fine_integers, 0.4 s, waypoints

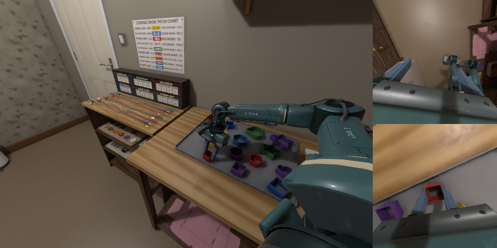R 422 -365 27, -4 21 -98, 98 20 0, 35. L 332 434 296, 0 0 -100, 0 -100 0, 110. Base. Head -32 33. Camera 105 -47 474, 71 -44 -55, -53 -85 0
42206,-36529,2744,-18735,-23061,-2023,3495,33243,43420,29592,31414,23,8,11000,0,0,0,-5591,5769

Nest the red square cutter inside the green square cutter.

41701,-36866,5637,-18734,-23063,-2021,2647,33243,43420,29593,31414,23,9,11000,-4,5,1,-5585,5770
